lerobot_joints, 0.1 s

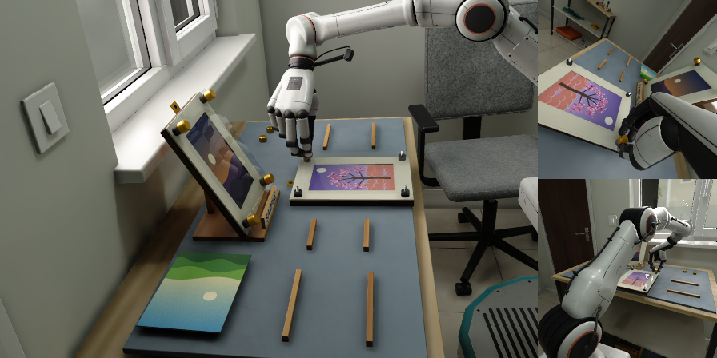R joints 21 43 58 5 100 -130, 712 -112 68, -1 -2 -100, 30 96 -2, 11, tips 20 49 176, 34 83 177, 8 81 176, -14 58 83, -30 58 75. Torso joints 327. Base. Camera 647 1109 632, 12 -88 -47, -99 -8 -10
{"j1.pos": 20.7, "j2.pos": 42.5, "j3.pos": 58.4, "j4.pos": 5.0, "j5.pos": 100.4, "j6.pos": -130.1, "grip.pos": 8, "thumb_x.pos": 20.2, "thumb_y.pos": 49.4, "thumb_z.pos": 175.9, "index_x.pos": 34.2, "index_y.pos": 83.0, "index_z.pos": 177.3, "middle_x.pos": 8.2, "middle_y.pos": 80.6, "middle_z.pos": 176.4, "ring_x.pos": -13.7, "ring_y.pos": 58.2, "ring_z.pos": 82.9, "little_x.pos": -30.5, "little_y.pos": 58.0, "little_z.pos": 75.1, "t1.pos": 327.3, "forward.pos": 0.0, "left.pos": 0.0, "turn_left.pos": 0.0}

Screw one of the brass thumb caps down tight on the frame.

{"j1.pos": 20.9, "j2.pos": 33.0, "j3.pos": 74.3, "j4.pos": 15.8, "j5.pos": 78.1, "j6.pos": -109.4, "grip.pos": 0, "thumb_x.pos": 24.1, "thumb_y.pos": 75.8, "thumb_z.pos": 166.2, "index_x.pos": 31.7, "index_y.pos": 70.6, "index_z.pos": 172.6, "middle_x.pos": 7.9, "middle_y.pos": 70.5, "middle_z.pos": 171.9, "ring_x.pos": -14.8, "ring_y.pos": 59.6, "ring_z.pos": 80.6, "little_x.pos": -30.3, "little_y.pos": 58.6, "little_z.pos": 73.6, "t1.pos": 326.8, "forward.pos": 0.0, "left.pos": 0.1, "turn_left.pos": 0.0}
